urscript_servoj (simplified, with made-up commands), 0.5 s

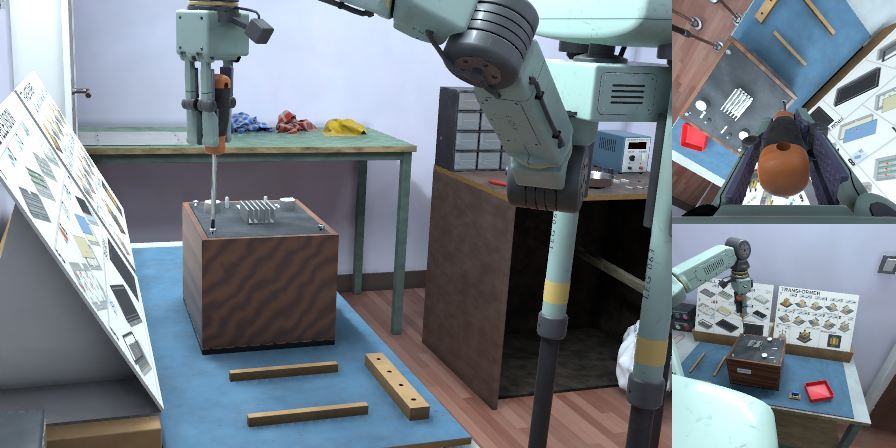R joints -51 124 82 72 59 106 -162, 754 75 308, 0 0 -100, 72 70 0, 29. Torso joints 612. Base. Camera 868 1120 441, -25 -94 -24, -97 25 4
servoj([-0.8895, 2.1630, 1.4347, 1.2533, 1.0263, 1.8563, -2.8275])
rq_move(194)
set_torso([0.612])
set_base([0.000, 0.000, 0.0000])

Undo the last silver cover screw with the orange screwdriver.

servoj([-0.9060, 2.1546, 1.3692, 1.2449, 1.0479, 1.9124, -2.7239])
rq_move(254)
